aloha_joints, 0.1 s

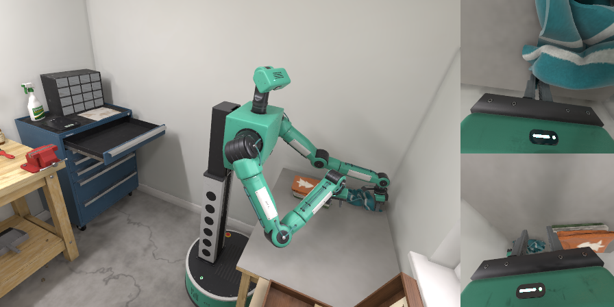R joints 34 8 -44 110 35 -98 -27, 530 48 970, 24 39 -89, -97 12 -22, 40. L joints 54 13 -12 34 18 -74 -4, 812 370 817, 21 0 -98, 0 100 0, 8. Torso joints 716. Base. Camera 356 -1122 1740, -31 83 -47, 91 40 10
[0.942, 0.226, -0.212, 0.586, 0.317, -1.296, -0.076, 0.08, 0.595, 0.143, -0.772, 1.920, 0.612, -1.713, -0.475, 0.36, 0.716, 0.000, 0.000, 0.000]

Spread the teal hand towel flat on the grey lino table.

[0.940, 0.226, -0.212, 0.579, 0.319, -1.291, -0.079, 0.05, 0.596, 0.142, -0.772, 1.919, 0.612, -1.713, -0.475, 0.36, 0.716, 0.000, 0.000, 0.000]
